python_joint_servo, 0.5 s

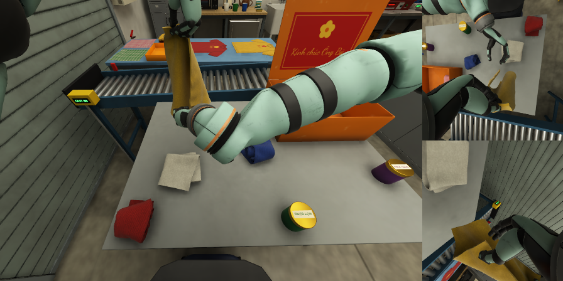R joints 124 44 -93 124 55 -79 43, 524 45 225, 91 -18 -38, 13 98 -16, 34, tips 13 16 105, 18 63 105, 4 63 105. L joints 136 32 -82 46 151 -133 -35, 614 84 386, 53 55 -64, 32 57 76, 0, tips 10 -32 105, 18 -38 104, 3 -40 107. Torso joints 150. Base. Head 0 36. Camera 212 0 475, 64 0 -77, 0 -100 0
right.servo_j([2.173, 0.760, -1.616, 2.172, 0.956, -1.374, 0.744])
right.gripper.move(0.034)
right.move_thumb(0.013, 0.016, 0.105)
right.move_index(0.018, 0.063, 0.105)
right.move_middle(0.004, 0.063, 0.105)
left.servo_j([2.374, 0.554, -1.435, 0.804, 2.636, -2.314, -0.606])
left.gripper.move(0.000)
left.move_thumb(0.010, -0.032, 0.105)
left.move_index(0.018, -0.038, 0.104)
left.move_middle(0.003, -0.040, 0.107)
torso.move(0.150)
base.move(0.000, 0.000, 0.000)
head.move(0.001, 0.621)

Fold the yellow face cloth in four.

right.servo_j([2.172, 0.716, -1.611, 2.120, 0.973, -1.426, 0.796])
left.move_thumb(0.019, -0.073, 0.079)
left.move_index(0.014, -0.014, 0.088)
left.move_middle(0.005, -0.024, 0.096)
